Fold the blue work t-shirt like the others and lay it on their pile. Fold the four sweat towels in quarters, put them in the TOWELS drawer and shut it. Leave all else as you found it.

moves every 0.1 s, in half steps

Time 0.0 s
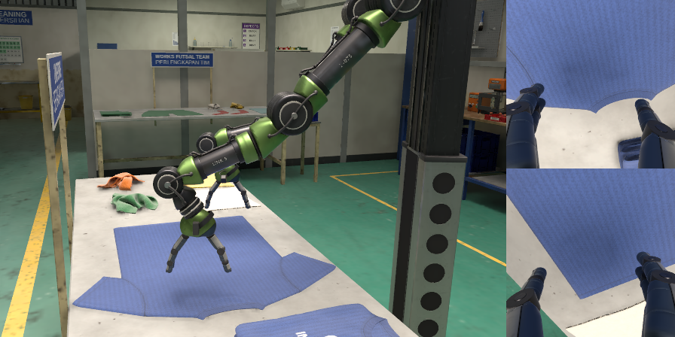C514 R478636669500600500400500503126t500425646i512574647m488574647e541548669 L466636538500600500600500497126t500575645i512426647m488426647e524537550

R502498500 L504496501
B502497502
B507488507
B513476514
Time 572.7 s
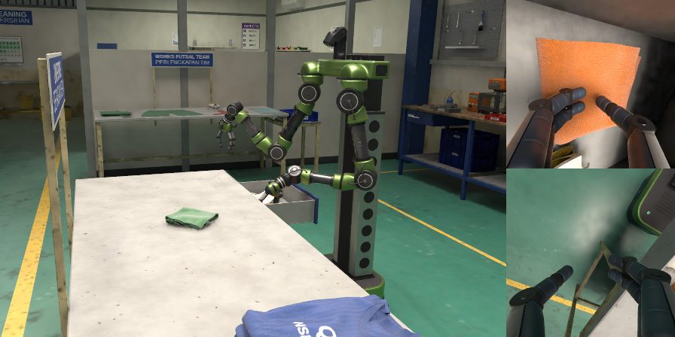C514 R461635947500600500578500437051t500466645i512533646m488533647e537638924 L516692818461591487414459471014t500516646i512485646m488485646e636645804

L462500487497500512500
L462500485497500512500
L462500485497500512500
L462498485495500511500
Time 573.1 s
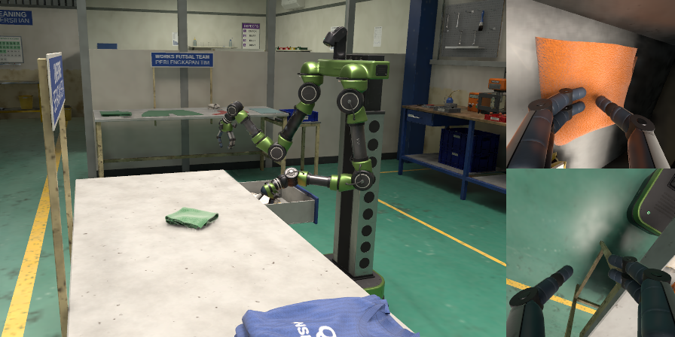C514 R461635947500600500578500437051t500466645i512533646m488533647e537638924 L509692815455588485417453471014t500516646i512485646m488485646e632646806

L464500487495500511500
L464500487496500509500m500499501
L462500487498500510500
L462498485498500510500
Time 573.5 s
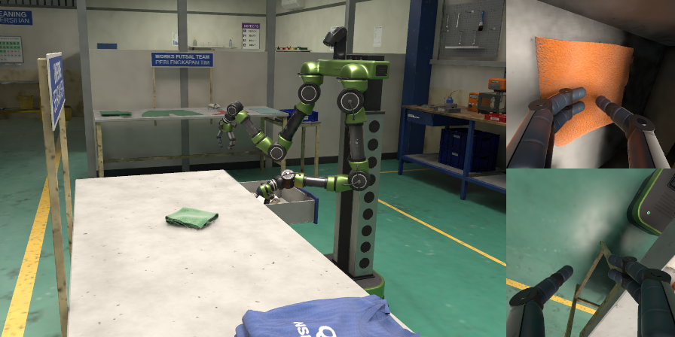C514 R461635947500600500578500437051t500466645i512533646m488533647e537638924 L502692813450585483419448473014t500516646i512485646m488485647e629646808

L464500485497500512500
L468500488498500510500i500499501
L476500490496500507500
L485498494m500499500
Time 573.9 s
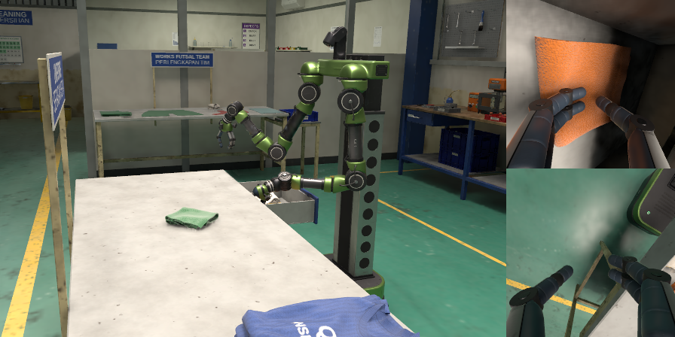C514 R461635947500600500578500437051t500466645i512533646m488533647e537638924 L497692811446582482422443473014t500516646i512485647m488485647e625647809

L493500496
hold
hold
hold
L506494501t500508500i500491500m500490500
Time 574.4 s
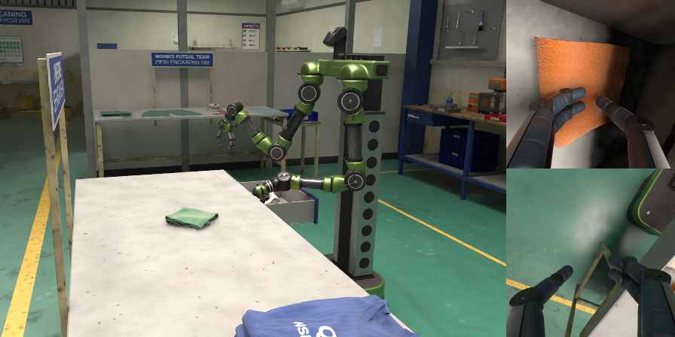C514 R461635947500600500578500437051t500466645i512533646m488533647e537638924 L496692811446582481422443474014t500516646i512485647m488485647e624647809

L510486502502500499500t500510500i500486500m500486500
L514478503503500497500i500485500m500485500
L516474504501500496500i500487500m500488500
L517470506501500494500m500492500
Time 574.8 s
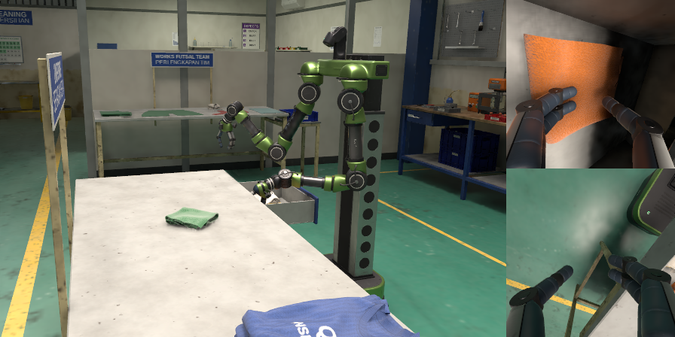C514 R461636947500600500578500437051t500466645i512533646m488533647e537638924 L498688811448583482421445473038t500525646i512470647m488471646e626647809

L521466507501500494500i500498500m500499500
L523464508504500493500i500504500m500504500
L525462508504500493500t500502500i500506500m500506500
L527462508509494490500
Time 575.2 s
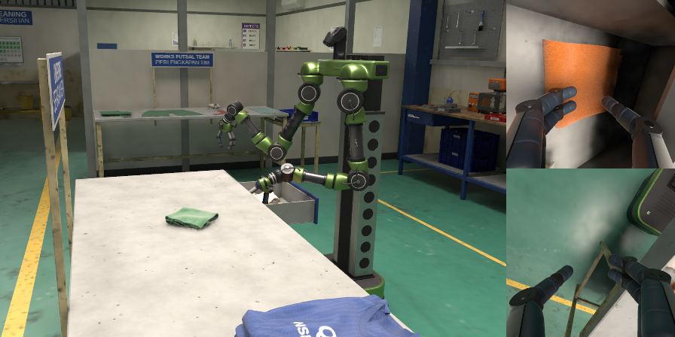C514 R461635947500600500578500437051t500466645i512533646m488533647e537638924 L502683813451586484419449472036t500525646i512473647m488473646e628647808

L531470509512488484500i500503500
L534474512517482481500
L538476515522480478500
L541478518524478477500
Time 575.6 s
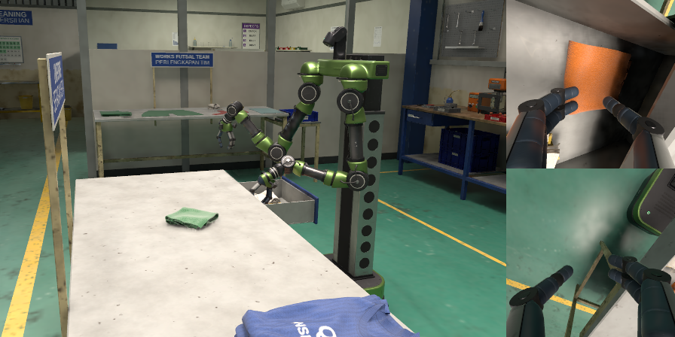C514 R461636947500600500578500437051t500466645i512533646m488533647e537638924 L508678815462592489418461459035t500527646i512475647m488475646e627647808

L543478518524476477500
L540480520524476477500
L539482519524476477500
L532486520524476475500
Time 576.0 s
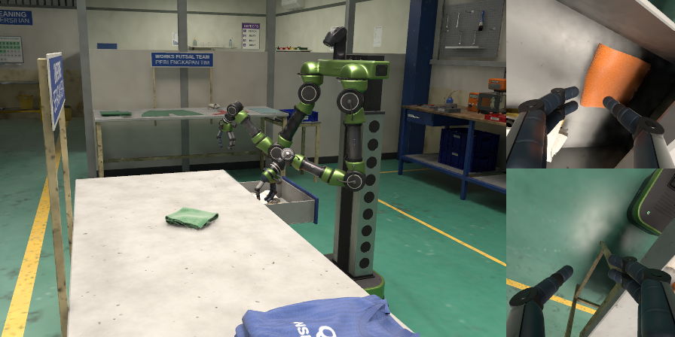C514 R461635947500600500578500437051t500466645i512533646m488533647e537638924 L515675819476597498421479443035t500527646i512475647m488475646e624647809

L527488517524476475500
L517492514524474475500
L510494511526472477500
L504498509525470479500
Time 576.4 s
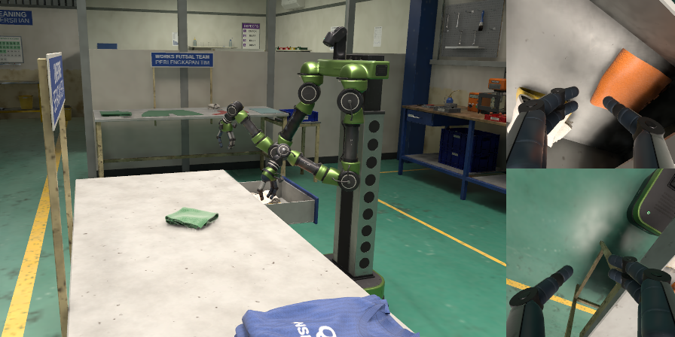C514 R461636947500600500578500437051t500466645i512533646m488533647e537638924 L518674822489599510429500429035t500527646i512475647m488475646e617648811

L502502509527470480500
L500504508527468480500
L498506510527468480500
L497508512527466480500
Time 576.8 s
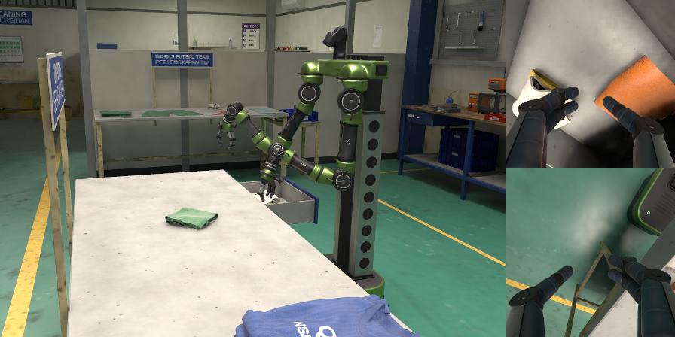C514 R461636947500600500578500437051t500466645i512533646m488533647e537638924 L518675824498597525445520419035t500527646i512475647m488475646e610648812

L497510514527466482500
L497510514527466482500
L497512514529468482500
L497512514529468482500
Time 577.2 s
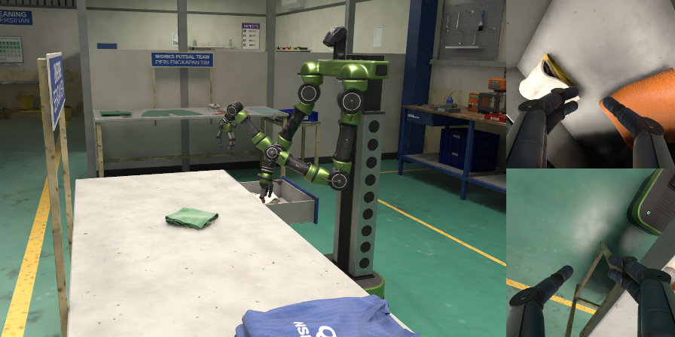C514 R461636947500600500578500437051t500466645i512533646m488533647e537638924 L517677827502591541465539415035t500527646i512475647m488475646e605647812

L496514516527470482500
L495514519527474484500
L495514521524478487500
L494516523523482491500
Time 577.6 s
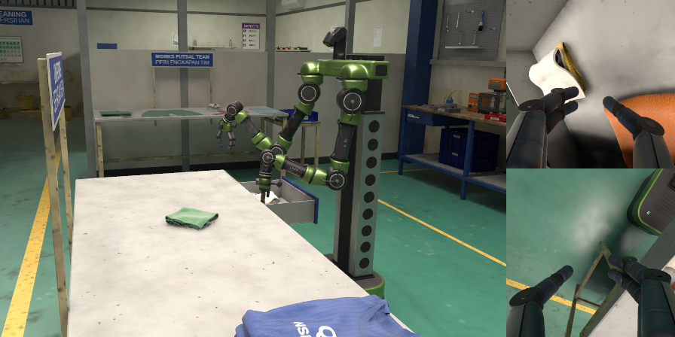C514 R461636947500600500578500437051t500466645i512533646m488533647e537638924 L516680831502584555483554418035t500527646i512475647m488475646e601647812

L494516523520484492500
L494518523520486492500
L494516523518486492500
L494516523516488494500
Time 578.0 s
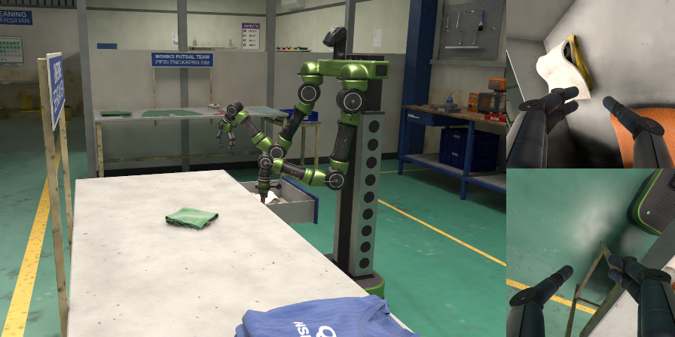C514 R461636947500600500578500437051t500466645i512533646m488533647e537638924 L515683835501577564493564424035t500527646i512475647m488475646e600647812

L495514521514488495500
L495514519514490495500
L498512518511492496500
L498510516509494496500
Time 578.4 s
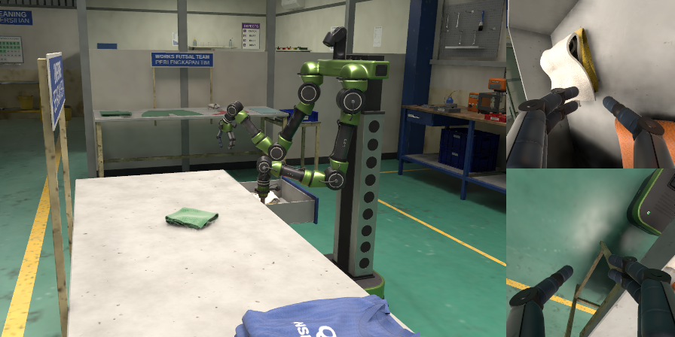C514 R461636947500600500578500437051t500466645i512533646m488533647e537638924 L514685839500572570499570428035t500527646i512475647m488475646e600647812

L499508514509494498500
hold
hold
hold
hold
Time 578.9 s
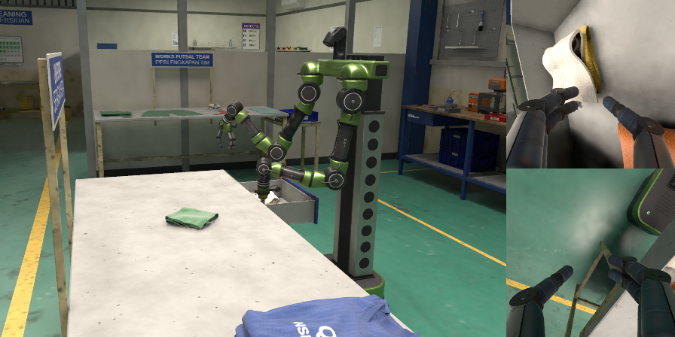C514 R461636947500600500578500437051t500466645i512533646m488533647e537638924 L513686840499569572501572431035t500527646i512475647m488475646e600647812

L501506502t500504500i500496500m500496500
L502512507
L504516511t500503500
L503516513
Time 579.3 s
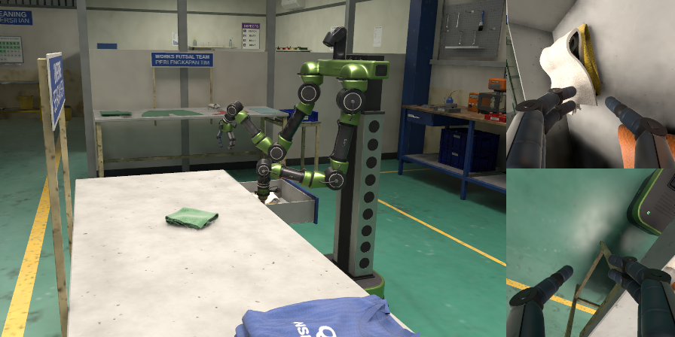C514 R461636947500600500578500437051t500466645i512533646m488533647e537638924 L514688842499569572501572431042t500530646i512471647m488471646e600647812

L503512513
L503508515500500500500
L502504517
L501502521
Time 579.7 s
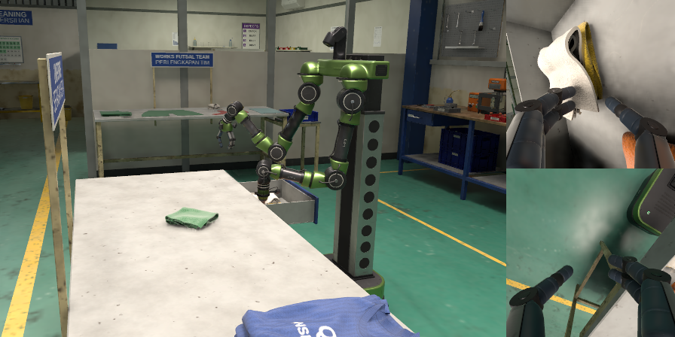C514 R461636947500600500578500437051t500466645i512533646m488533647e537638924 L514689844499570572501572430042t500530646i512471647m488471646e600647812

L501500521
L501498521
L501496521
L500494518
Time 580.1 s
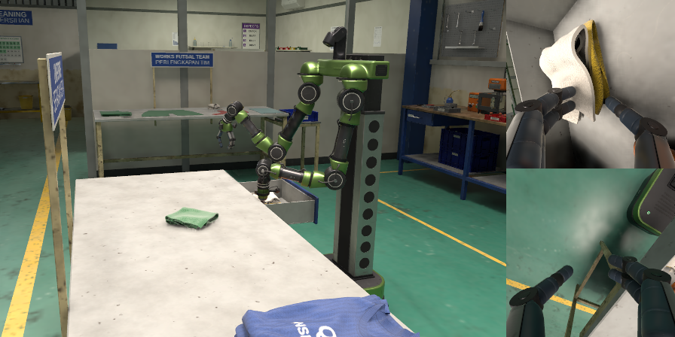C514 R461636947500600500578500437051t500466645i512533646m488533647e537638924 L514689848499570572501572430042t500530646i512471647m488471646e600647813

L500490516
L501486515
L501482513
L502482509
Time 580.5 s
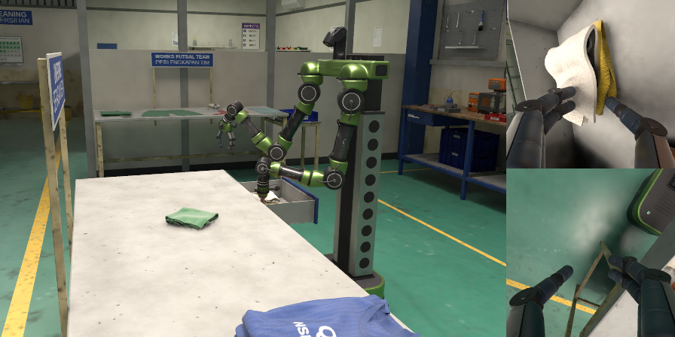C514 R461636947500600500578500437051t500466645i512533646m488533647e537638924 L513687851499570572501572430042t500530646i512471647m488471646e599647813

L501486504
hold
hold
hold
L501502496t500495500i500504500m500504500
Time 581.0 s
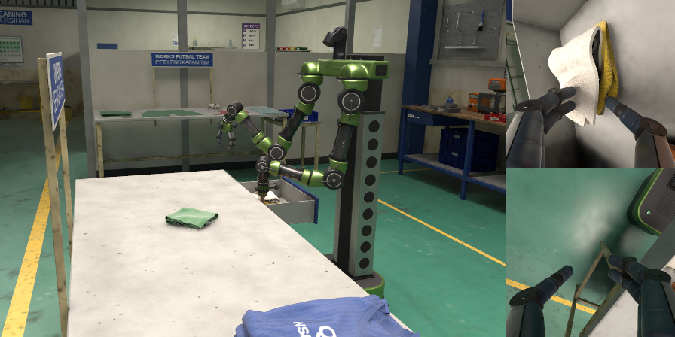C514 R461636947500600500578500437051t500466645i512533646m488533647e537638924 L513686851499570572501572430042t500530646i512471647m488471646e599647813

L501504494t500494500i500505500
L501504494i500505500m500505500
L501504494t500494500i500505500m500504500
L502506492t500494500i500505500m500504500
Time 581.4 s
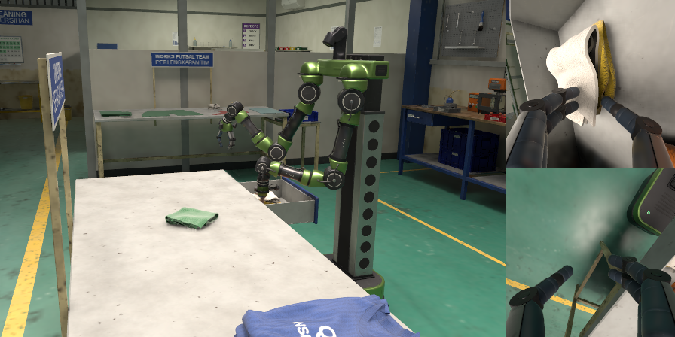C514 R461636947500600500578500437051t500466645i512533646m488533647e537638924 L513687850499570572501572430030t500523646i512477647m488476646e599647813

L502506492t500494500i500505500m500504500
L502506492t500494500i500505500m500504500
L501506494t500494500i500505500m500504500
L502506492t500494500i500505500m500504500
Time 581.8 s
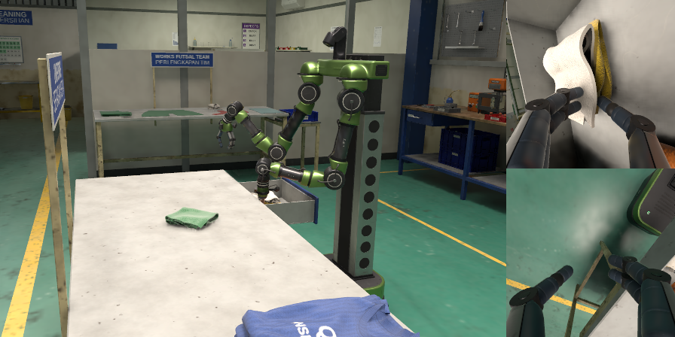C514 R461636947500600500578500437051t500466645i512533646m488533647e537638924 L513688849499569572501572431019t500516646i512482647m488480646e599647813

L504506493t500494499i500505500m500505500
L504506493t500494499i500506500m500505500
L504504493t500494500i500506500m500505500
L501502494t500494500i500506500m500505500
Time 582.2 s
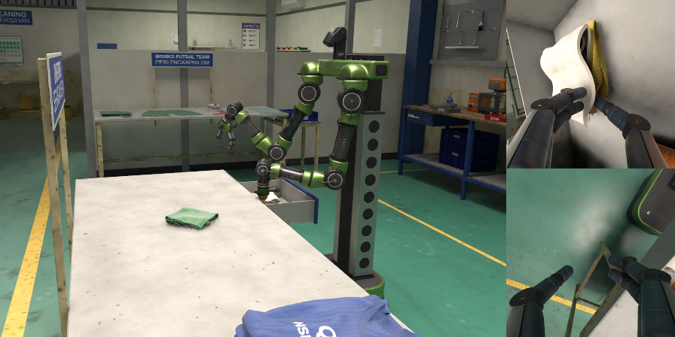C514 R461636947500600500578500437051t500466645i512533646m488533647e537638924 L513689848499569572501572431010t500511646i512486647m488484647e600647813

Lt500494500i500507500m500506500
Lt500493499i500508499m500506499
Lt500497498i500509498m500507499
Lt500497498i500505498m500508499
hold
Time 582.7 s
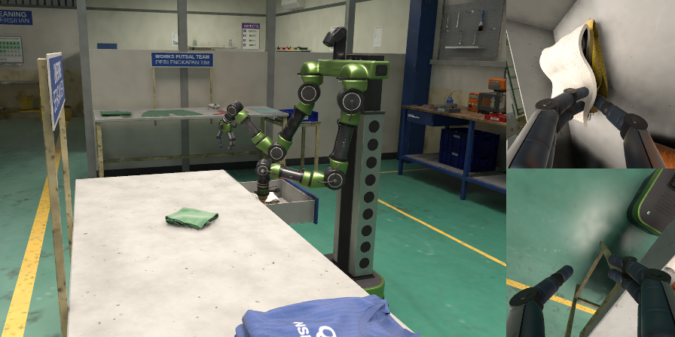C514 R461636947500600500578500437051t500466645i512533646m488533647e537638924 L513689848499570572501572430007t500512647i512489648m488487648e600647813

Lm500508498
Lm500509498
Lt500493498i500506498m500506498
Lt500485493i500512495m500511495
Lt500476488i500519491m500518491
Lt500471483i500524488m500523488
hold
Lt500472483
L502496500
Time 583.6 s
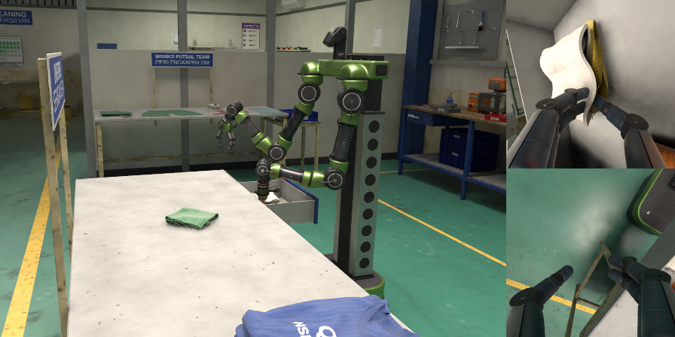C514 R461636947500600500578500437051t500466645i512533646m488533647e537638924 L513689848499569572501572431003t500510646i512491647m488491647e600647813

L500492500
L500484500
L498478500
L498474500
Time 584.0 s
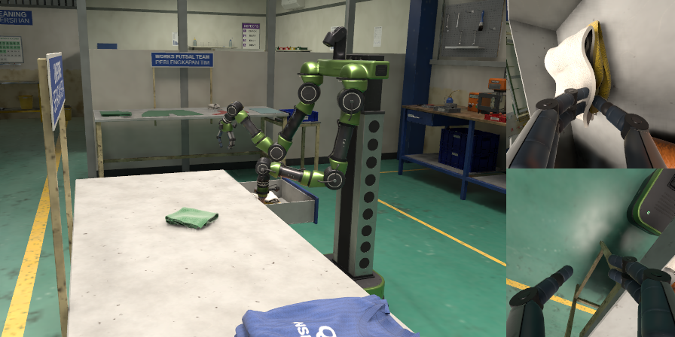C514 R461636947500600500578500437051t500466645i512533646m488533647e537638924 L513687848499570572501572430003t500510646i512491647m488491647e599647813

L496474501
L496476501
L495478503
L495480503
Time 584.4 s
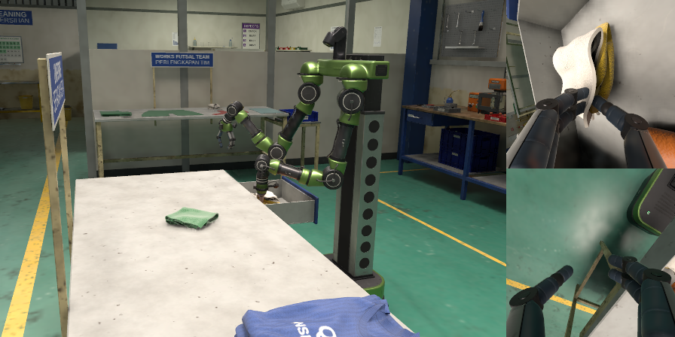C514 R461636947500600500578500437051t500466645i512533646m488533647e537638924 L512683848499570572501572430003t500510646i512491647m488491647e598646813

L495480505
L492482508
L489482510
L489484512
